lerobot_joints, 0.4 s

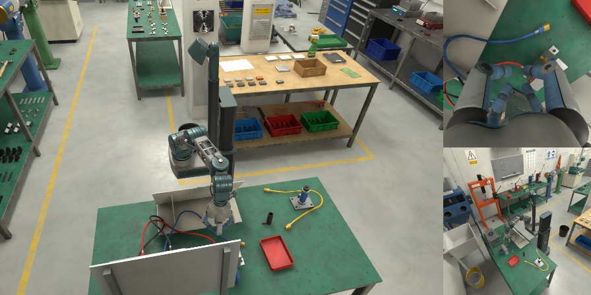R joints -73 -33 40 59 19 78 6, 11 642 163, 6 5 -100, 14 99 6, 37, tips 0 -28 158, 28 0 157, 0 28 158, -28 0 158. Torso joints 567. Base. Camera 194 1364 1271, -19 -73 -66, -98 22 4
{"j1.pos": -73.2, "j2.pos": -33.0, "j3.pos": 40.3, "j4.pos": 59.3, "j5.pos": 18.9, "j6.pos": 77.8, "j7.pos": 5.9, "grip.pos": 23, "thumb_x.pos": 0.0, "thumb_y.pos": -27.7, "thumb_z.pos": 157.5, "index_x.pos": 27.8, "index_y.pos": 0.0, "index_z.pos": 157.4, "middle_x.pos": 0.0, "middle_y.pos": 28.0, "middle_z.pos": 157.7, "ring_x.pos": -27.8, "ring_y.pos": 0.0, "ring_z.pos": 157.5, "t1.pos": 567.4, "forward.pos": 0.0, "left.pos": 0.0, "turn_left.pos": 0.0}

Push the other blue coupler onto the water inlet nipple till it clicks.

{"j1.pos": -73.2, "j2.pos": -35.7, "j3.pos": 47.3, "j4.pos": 57.1, "j5.pos": 1.7, "j6.pos": 72.8, "j7.pos": 8.8, "grip.pos": 23, "thumb_x.pos": 0.0, "thumb_y.pos": -27.4, "thumb_z.pos": 158.2, "index_x.pos": 27.6, "index_y.pos": 0.0, "index_z.pos": 157.3, "middle_x.pos": 0.0, "middle_y.pos": 27.6, "middle_z.pos": 157.5, "ring_x.pos": -27.9, "ring_y.pos": 0.0, "ring_z.pos": 157.4, "t1.pos": 567.4, "forward.pos": 0.0, "left.pos": 0.0, "turn_left.pos": 0.0}
